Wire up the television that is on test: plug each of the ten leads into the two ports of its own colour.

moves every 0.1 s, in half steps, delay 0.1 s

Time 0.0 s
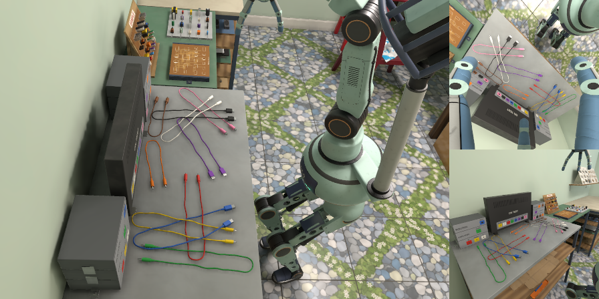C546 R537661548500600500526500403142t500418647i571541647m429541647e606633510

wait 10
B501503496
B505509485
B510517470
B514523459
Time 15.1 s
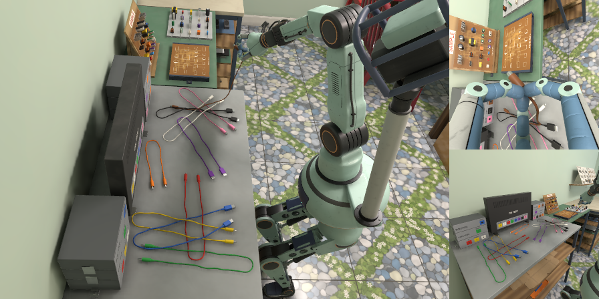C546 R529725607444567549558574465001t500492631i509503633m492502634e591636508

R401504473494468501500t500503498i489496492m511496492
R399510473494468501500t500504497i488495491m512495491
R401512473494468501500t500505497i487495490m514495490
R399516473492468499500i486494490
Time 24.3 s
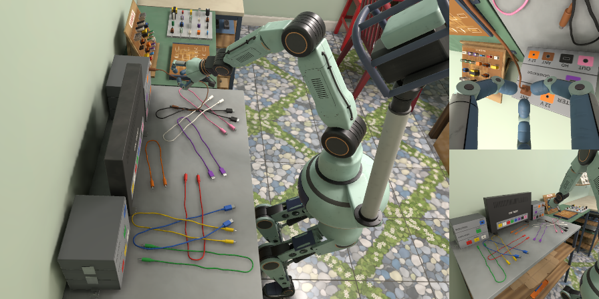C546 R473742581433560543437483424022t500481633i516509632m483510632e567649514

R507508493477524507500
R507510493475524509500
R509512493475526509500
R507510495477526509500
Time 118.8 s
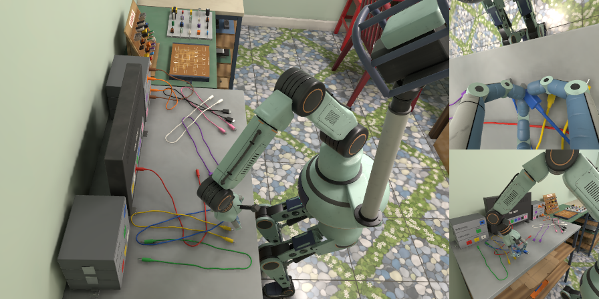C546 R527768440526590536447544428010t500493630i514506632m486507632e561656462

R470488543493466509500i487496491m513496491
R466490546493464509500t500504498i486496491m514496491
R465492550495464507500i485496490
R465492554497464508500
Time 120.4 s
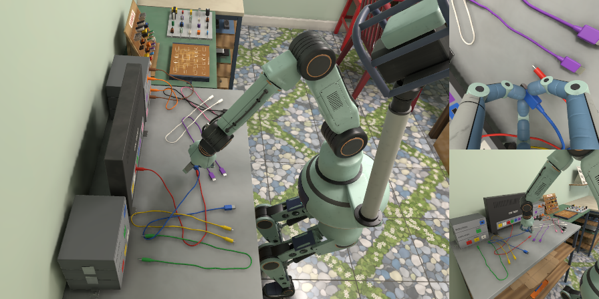C546 R491765489471590532538542418009t500494630i514506632m486507632e567646485

R463506554510464501500m516497489
R465508550510464501500
R468510546510464499500t500501500
R471514541512464500500
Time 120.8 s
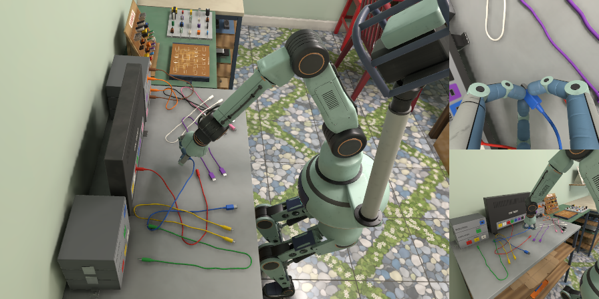C546 R483767501462588529559547435009t500494631i514506632m486507632e564648489

R478518531510466497500
R485522522508468497500
R492528513504480499500
R499532504
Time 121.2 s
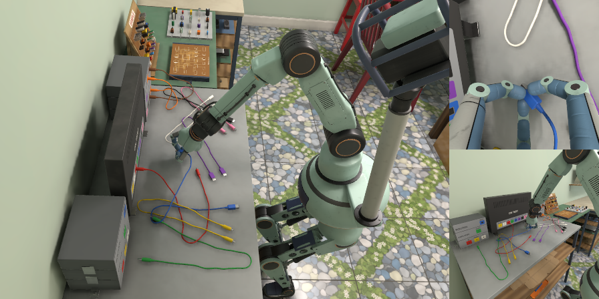C546 R478771507457587526574550455009t500494631i514506632m486507632e559651492

R500528500
R500522498500500500500t500500501i484498489
hold
R500504500
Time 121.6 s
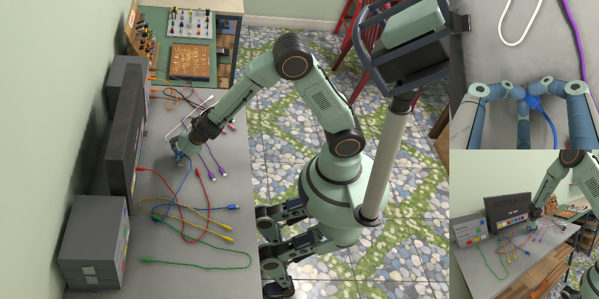C546 R478777507457587525575550456009t500494630i514506632m486507632e557653492

hold
Rm516498489
Ri488496492m513498492
Ri495499498m505499498
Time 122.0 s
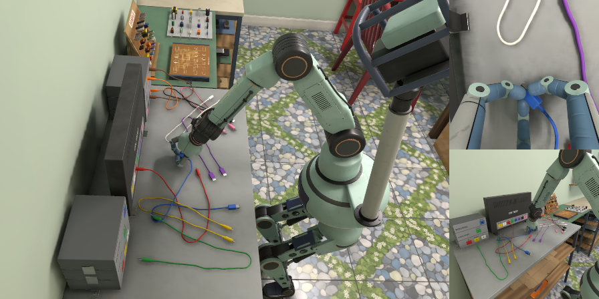C546 R478777507457587525574550456009t500494631i514506632m486507632e557653492

Rt500499500i501501500m499500500
Rt500497500i503502500m497502500
Rt500494500i505503500m495503500
Rt500484502i508506500m491506500
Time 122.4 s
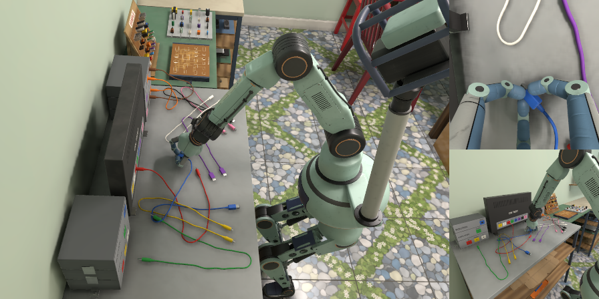C546 R478777507457587525575550456013t500492631i516507632m484508632e556653492

Ri505504500m493505500
Rt500491501i501502500m498503500
R500498500
R500492500m502500501
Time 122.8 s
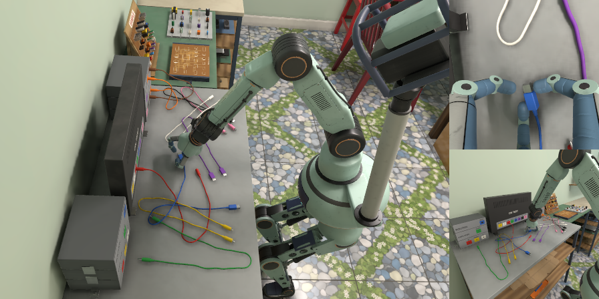C546 R478777507457587525575550456031t500478632i520511632m478512632e557653492

R502482500t500503501i496499501m504498501
R509470493t500503500
R520462486t500499500i499500500m501500500
R531462478t500501499i498499498m502499498
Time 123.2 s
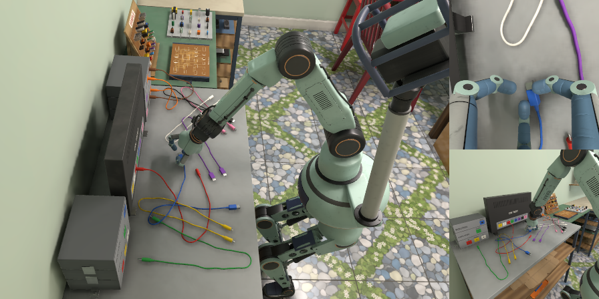C546 R480771505457587525574550456025t500480633i517510633m482511633e562649491

R540468473t500499500i499499499m501500499
R542470469t500502500i497498499m503498499
R540472471498506502500t500501500
R524484483483538510500
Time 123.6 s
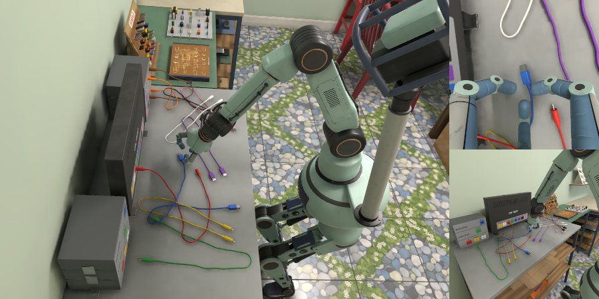C546 R488765500457587525574550455023t500480632i515509632m483510632e571643489

R509496493463574520500
R500502500457588525500i502501501m499500501
R500500502454592526500
R502500500456590527500
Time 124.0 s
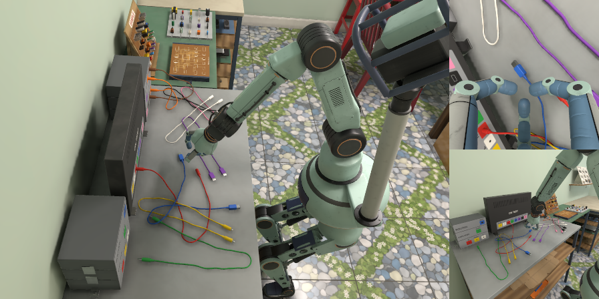C546 R490763499457587525530540414021t500481632i515509632m484509632e572643489

R500500500456592527500
R500502500454592526500
R500502500454590526500
R500500500454592526500
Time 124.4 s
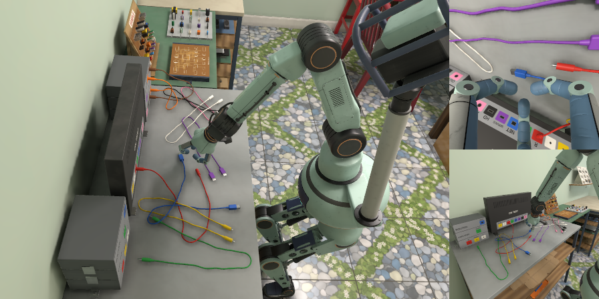C546 R490763499457587525451501413022t500481632i516509632m483509632e572643489

R500500500456590527500
R500500500456590527500
R500500500454590526500
R500500500454592526500
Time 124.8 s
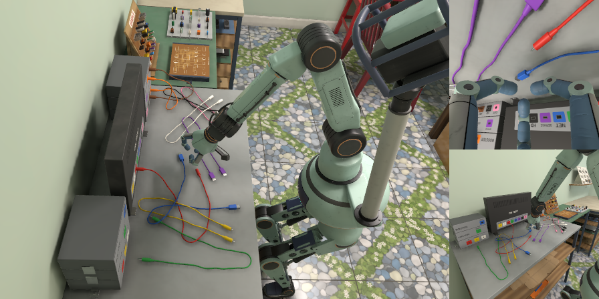C546 R490763498457586526414469459022t500481632i516509632m483509632e572643489

R500500502457588525500
R500498502464562516500
R500496502469536508500
R500496500471524504500
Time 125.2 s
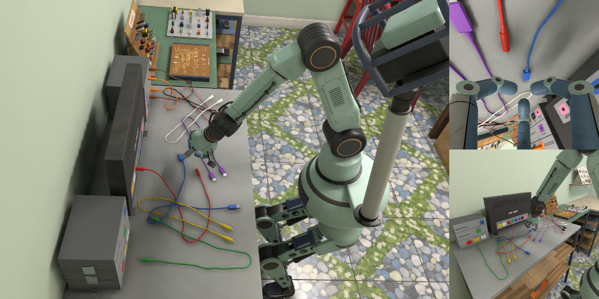C546 R490763499458588523414453521022t500481632i516509632m483509632e573642490

R500496500473522505500
R498498502475524507500
R500500502475524507500
R500500500475524507500
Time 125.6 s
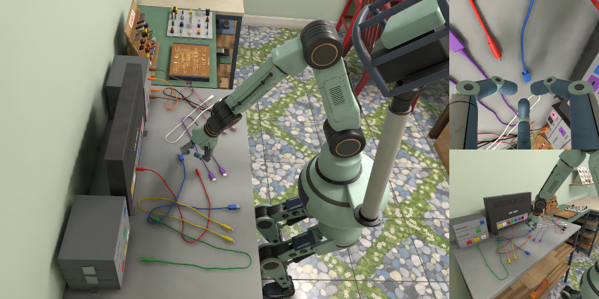C546 R490763498457590512422457545022t500481632i516509632m483509632e574642492

R500500502477524509500
R500502500476526511500
R500502500478528511500
R502502502481528510500
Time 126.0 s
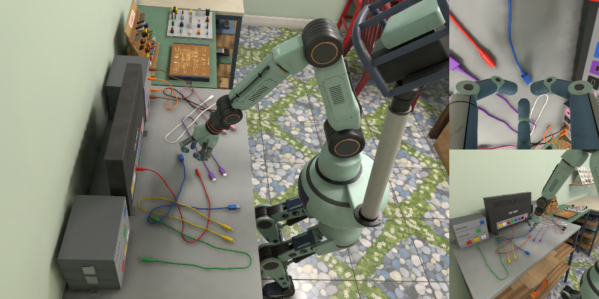C546 R490763498452588505436462567022t500481632i516509632m483509632e575641493

R502502500483526510500
R500502500484528512500
R500504500489528511500
R500504500493530509500
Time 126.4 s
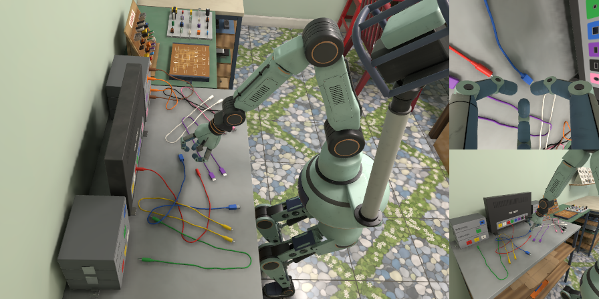C546 R490763498446584503455468583022t500481632i516509632m483509632e575641493

R500504500495530507500
R502504500495532507500
R502504500495530505500
R502504500498528504500
